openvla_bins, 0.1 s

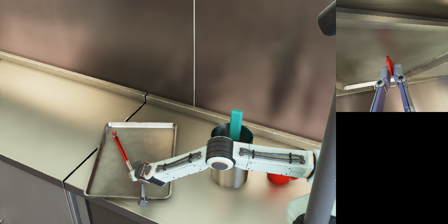R -109 203 1336, -27 16 95, -92 26 -30, 6. Camera 975, -4 -81 -58

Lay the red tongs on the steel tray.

128 128 128 128 128 128 0
